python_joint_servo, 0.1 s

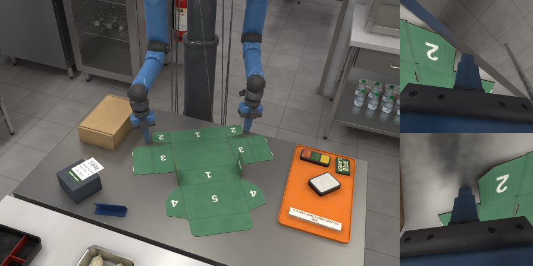R joints 16 -12 103 7 -88 -21, 368 -267 16, 9 11 -99, -9 99 10, 0. L joints -7 -21 110 4 -82 12, 327 170 16, 11 -9 -99, -9 99 -10, 0. Torso joints 816. Base. Camera 1594 -185 1111, -75 9 -66, 9 100 3
right.servo_j([0.272, -0.212, 1.804, 0.126, -1.535, -0.361])
right.gripper.move(0.000)
left.servo_j([-0.114, -0.361, 1.921, 0.076, -1.437, 0.206])
left.gripper.move(0.000)
torso.move(0.816)
base.move(0.000, 0.000, 0.000)

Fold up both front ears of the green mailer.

right.servo_j([0.249, -0.217, 1.807, 0.157, -1.543, -0.336])
left.servo_j([-0.135, -0.357, 1.918, 0.116, -1.427, 0.226])
left.gripper.move(0.001)
